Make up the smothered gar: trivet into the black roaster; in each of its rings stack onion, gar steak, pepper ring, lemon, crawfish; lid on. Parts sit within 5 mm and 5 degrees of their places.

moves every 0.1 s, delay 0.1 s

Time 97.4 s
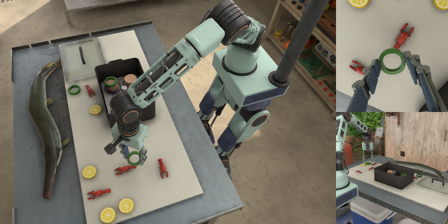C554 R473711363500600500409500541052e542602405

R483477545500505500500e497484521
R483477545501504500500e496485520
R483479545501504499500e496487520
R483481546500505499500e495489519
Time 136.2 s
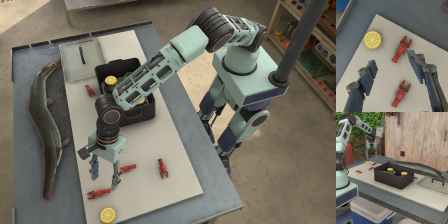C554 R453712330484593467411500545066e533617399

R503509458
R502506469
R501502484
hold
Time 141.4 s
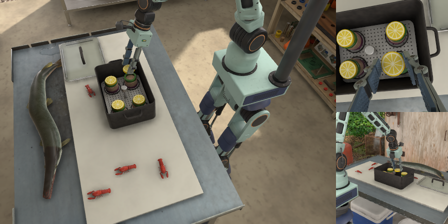C554 R462698460465592483455500589047e551576452

hold
hold
hold
hold
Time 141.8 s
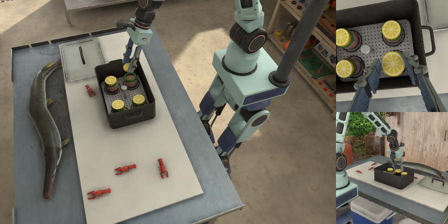C554 R462698460465592483455500589047e551576452

R499510501
R499520502
R499526502
R500526501
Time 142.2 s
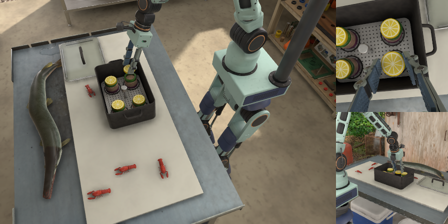C554 R462704460466592483455500590047e545579452

R500520501
R500513501500500500515
R500507500
R500503499
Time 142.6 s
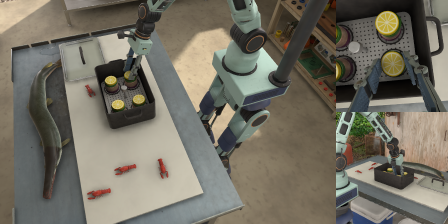C554 R462712461466592483455500590050e540581452

hold
hold
hold
hold
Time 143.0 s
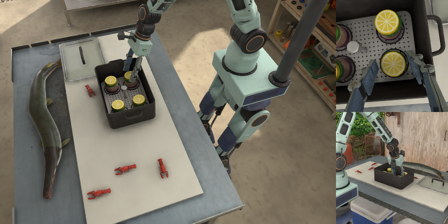C554 R462712461466592483455500589062e540581452

hold
R500490499
R500479495500500500478
R501471480
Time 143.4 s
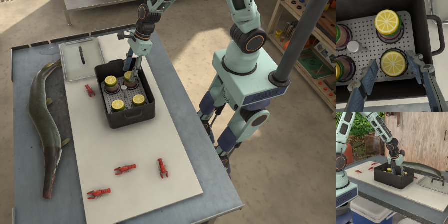C554 R462709460466592483455500590062e544579452

R501471465501500499500
R501478453502501497500
R501486449502502495500e512501476
R501490447502502494500e507504471
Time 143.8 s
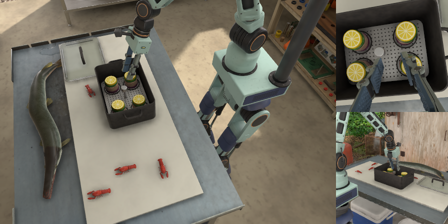C554 R462699444468594485456500590040e552577445

R501491445503502493500
R502491445503502493500
R502492445503502493500
R502496445502502493500
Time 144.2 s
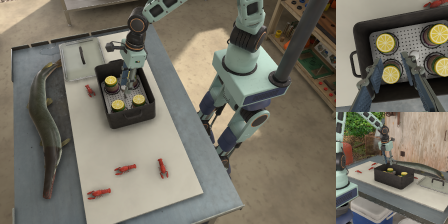C554 R463694421477597490459500591040e553580431

R501500444502502494500
R501502445502502494500
R501504446502502493500e491523465
R501513448502502494500
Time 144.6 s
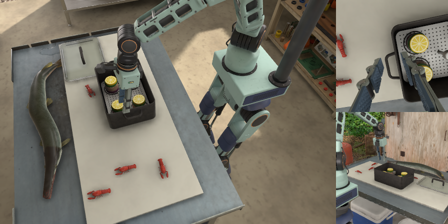C554 R463694397487599495461500592040e550589417

R501522450502502494500
R501527452502502494500
R500528453501502495500
R501528453501501496500
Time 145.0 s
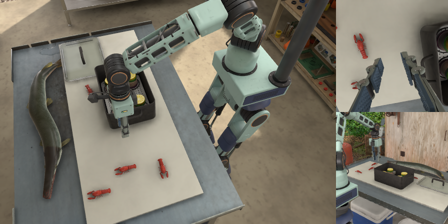C554 R464704375496600499464499593040e543603403

R501527454
R500523462500500499500
R500516472
R500508486
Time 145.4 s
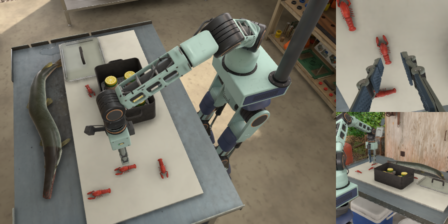C554 R465715357500600501465499594040e538616395

hold
hold
hold
R500509501
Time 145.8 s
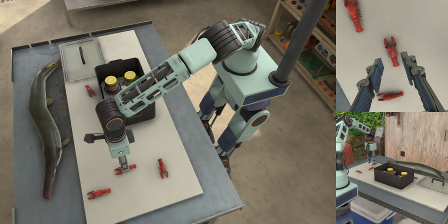C554 R465716355500600500465500594040e538617395

R499518501
R499524501e498512494
R499525501
R500520500
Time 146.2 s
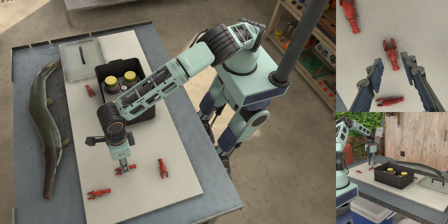C554 R464724355500600500465500594040e537621393

R500513500500501500481
R500506500
R500503500
hold
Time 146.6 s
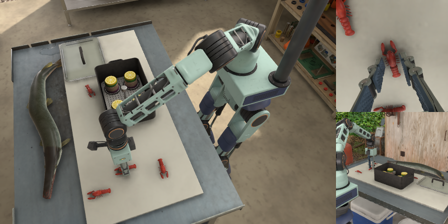C554 R464729355500600500466500594023e536623393

hold
R500490502
R499479506
R496467516499501500500
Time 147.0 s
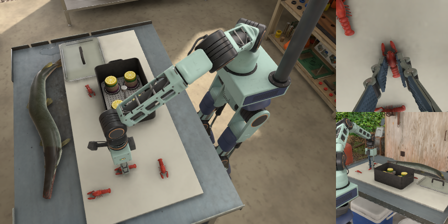C554 R464726356500600500466500594022e537620394

R493463529500504500500
R491464537500510500500
R490469541500515499500e503478515
R491475539500517499500
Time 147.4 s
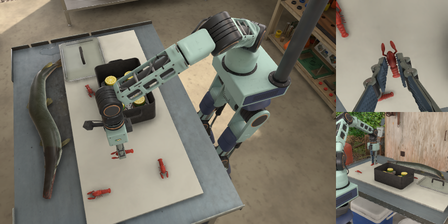C554 R461711369500600499476500597022e538609401

R491477535500518500500
R492479533501519500500
R492479532501519499500
R492481532501519499500
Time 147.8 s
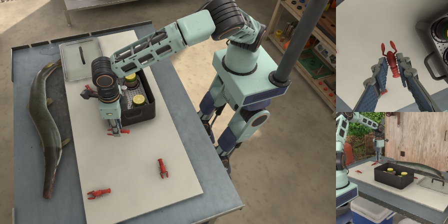C554 R458701384500600499503501600022e539603406

R492485533501519500500
R493491532500519500500
R492497532500519500500e497499505
R491500533501519500500
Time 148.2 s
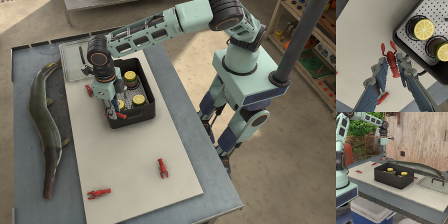C554 R454696398500600499531501595022e538600410

R492501532501519500500
R493500532500518500500
R492500532500518500500
R492500532500519500500
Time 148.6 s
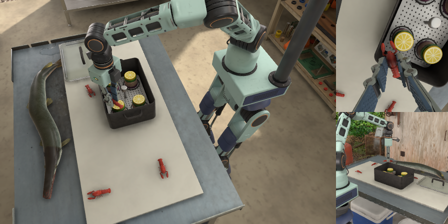C554 R451696412500600500556500583022e535600413

R492501532501519500500
R492501532501519500500
R492502532500519500500e489505504
R492502533500519500500e488506505
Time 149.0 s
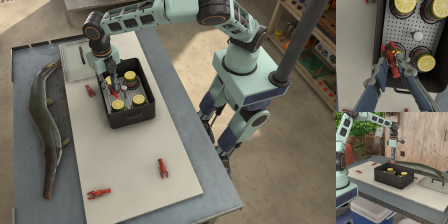C554 R447696426500600500578500563022e530602415

R492503534500518500500e487506507
R490503539500517500500e484506510
R489504544500516500500e482507513
R490503540500511501500
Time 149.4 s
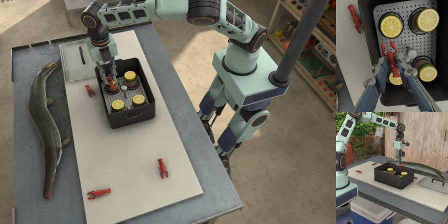C554 R443697442500600500592500540022e524604420

R493503530501505500500
R496501515
R498501505
R500500500500500501500
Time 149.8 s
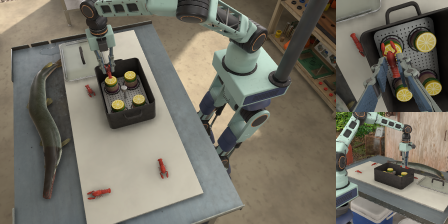C554 R440698453500600500594500533022e520606423

hold
hold
R501508500
R501518500
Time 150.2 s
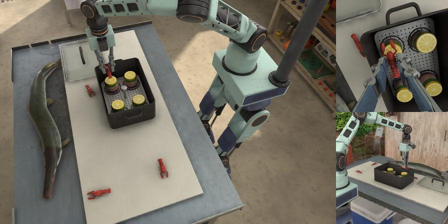C554 R441699453500600500594500533022e520606423

R501523500
R501523500500501500500
R501518500
R500512500500500500512
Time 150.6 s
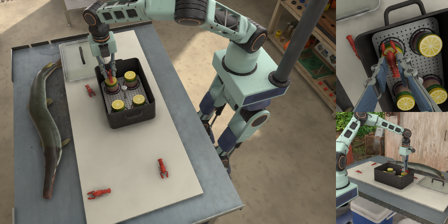C554 R441708453500600500595500532022e518609422

R500507500
hold
R500501500
hold
